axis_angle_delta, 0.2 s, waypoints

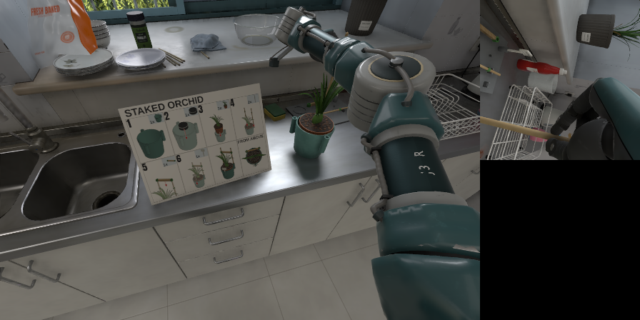R 713 -491 304, -35 -73 -59, 89 -46 4, 0, tips 15 37 125, 16 55 126, 6 44 66, -10 42 59, -21 41 53. Base. Head -15 46. Camera 133 -25 579, 67 -18 -72, -26 -97 0

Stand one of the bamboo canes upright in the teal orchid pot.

position: 0.0 -0.2 -0.4; rotation: 0.92 0.39 -0.06 0.7; thumb: 0.2 0.7 -0.2; index: 0.1 -0.7 -0.2; middle: 0.0 0.0 0.0; ring: 0.0 -0.1 0.1; little: 0.1 0.0 0.1
base: 0.0 0.0 0.0
